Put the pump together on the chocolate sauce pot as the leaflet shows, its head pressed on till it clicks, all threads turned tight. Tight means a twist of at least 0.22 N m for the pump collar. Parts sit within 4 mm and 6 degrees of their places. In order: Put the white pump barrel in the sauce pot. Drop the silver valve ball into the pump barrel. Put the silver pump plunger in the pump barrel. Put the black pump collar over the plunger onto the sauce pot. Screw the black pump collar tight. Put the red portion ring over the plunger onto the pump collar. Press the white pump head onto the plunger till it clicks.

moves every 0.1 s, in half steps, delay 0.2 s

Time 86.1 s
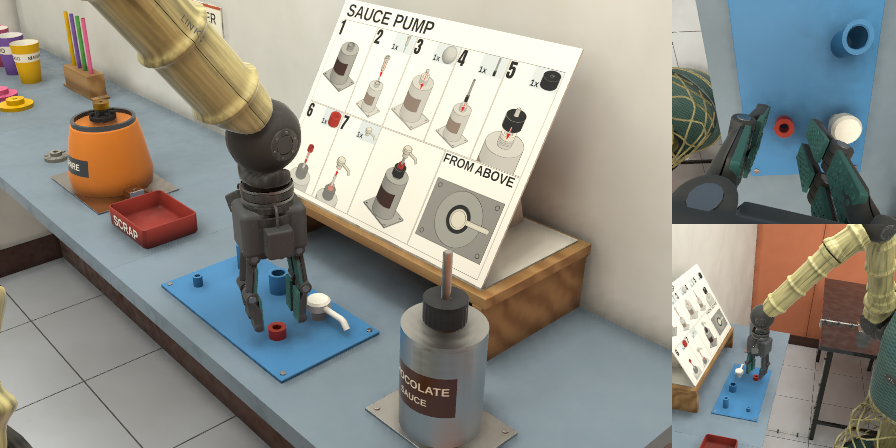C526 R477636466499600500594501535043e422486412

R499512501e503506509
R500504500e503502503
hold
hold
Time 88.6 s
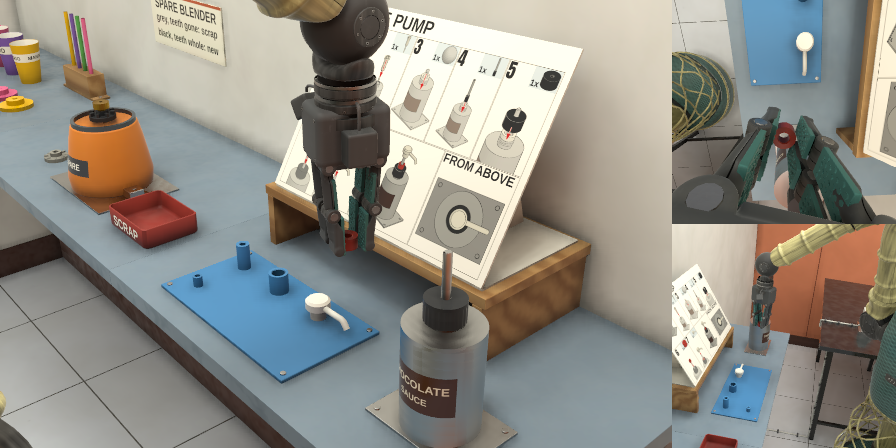C526 R504594443499600501594501535021e424470380

R554462455e511494486
R540478466e497502508
R524492482e493506518
R511500492e496504513
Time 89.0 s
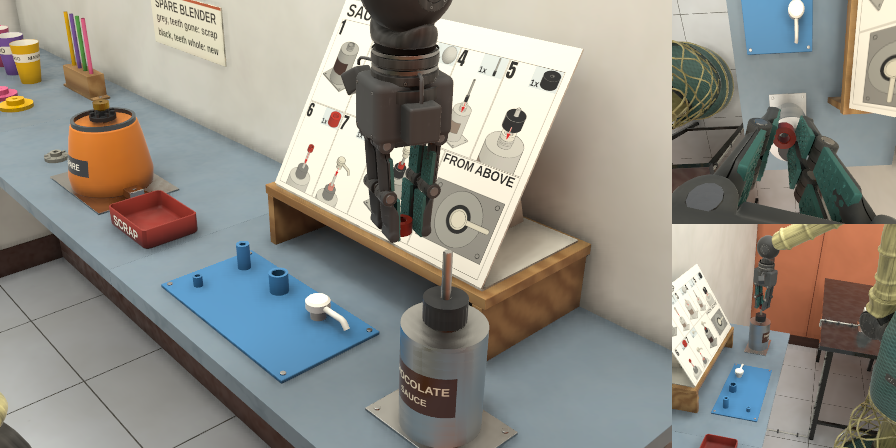C526 R517585432499600501594501535021e427469376

hold
R499500499
hold
hold
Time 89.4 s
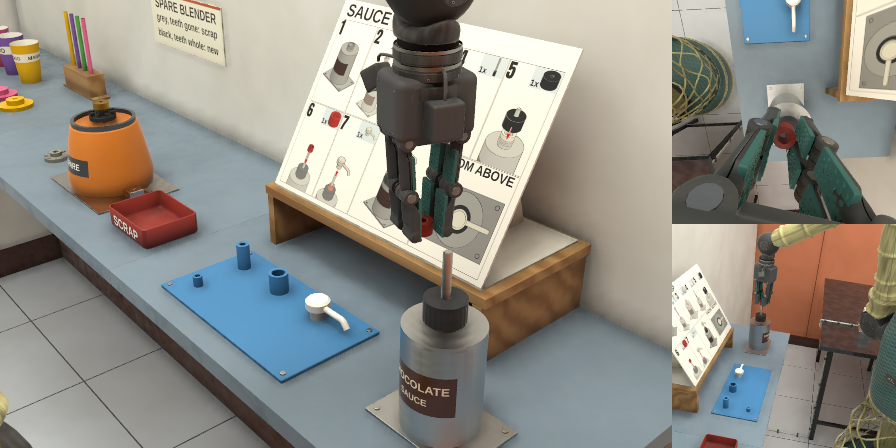C526 R520585431499600500594501535021e427469378

hold
R516502487e500504514
R528506478e501508527
R528510480e511506520
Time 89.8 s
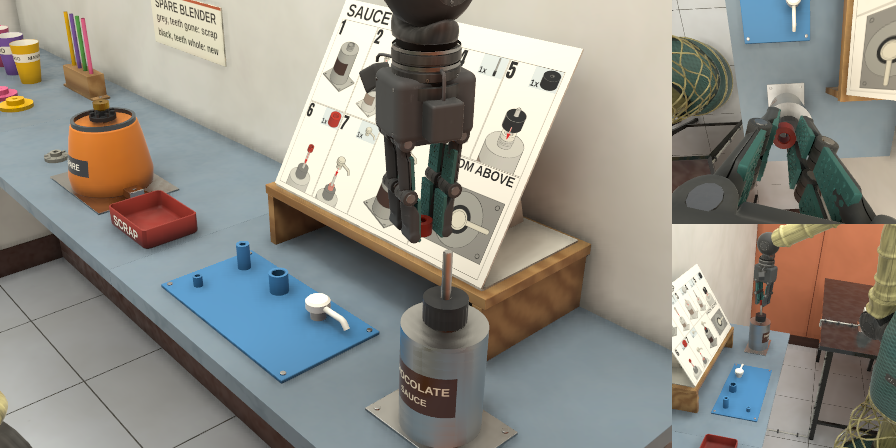C526 R520585430499600500594500535021e427469379

R523512483e516502507
R514514489
R504520496
R500532500
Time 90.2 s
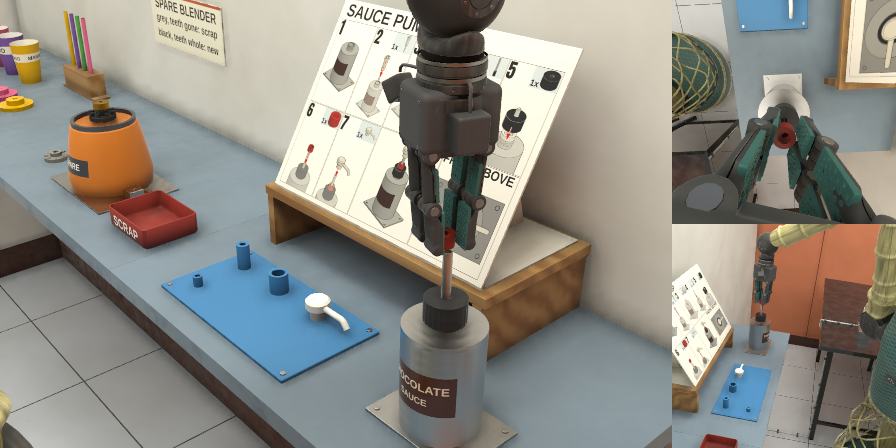C526 R526587426499600500594501535021e430470381

R500540500
R499542499
R499540499e515506516
R500530500
